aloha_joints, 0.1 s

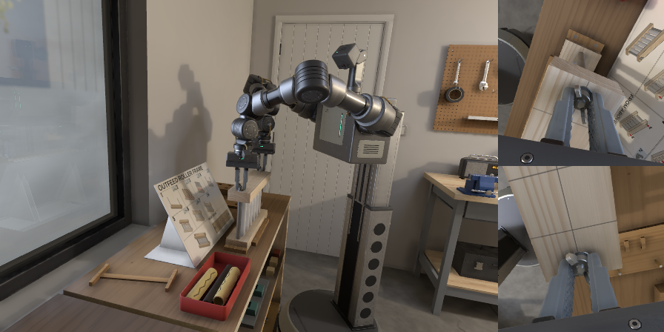R joints 109 10 -112 118 -65 9 -47, 427 -78 245, 0 0 -100, 89 -46 0, 16. L joints 110 21 -124 88 -64 19 50, 581 213 244, 0 0 -100, 96 -29 0, 16. Torso joints 822. Camera 795 1215 545, -23 -95 -21, -97 22 6
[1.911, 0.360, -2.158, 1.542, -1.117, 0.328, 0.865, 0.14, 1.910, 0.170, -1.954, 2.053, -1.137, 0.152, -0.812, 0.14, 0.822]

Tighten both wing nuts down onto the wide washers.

[1.934, 0.348, -2.207, 1.550, -1.069, 0.348, 0.622, 0.00, 1.896, 0.172, -1.938, 2.048, -1.156, 0.144, -0.552, 0.00, 0.823]
